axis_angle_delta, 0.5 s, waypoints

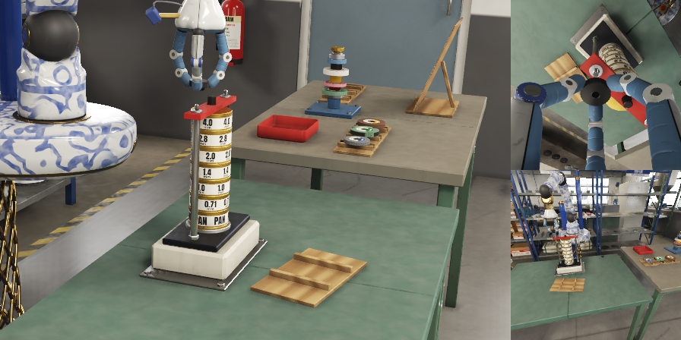R 371 -241 1112, -1 0 -100, 5 100 0, 29, tips 0 -22 147, 19 11 147, -21 12 147. Base. Camera 427 -1747 1384, 3 96 -28, 100 -2 4

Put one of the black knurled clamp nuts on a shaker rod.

position: -0.3 -0.1 -2.3; rotation: 0.12 0.00 -0.99 0.1; gripper: 1.4; thumb: -0.1 0.8 -0.3; index: -0.7 -0.4 -0.3; middle: 1.1 -0.8 -0.5
base: 0.0 0.0 0.0
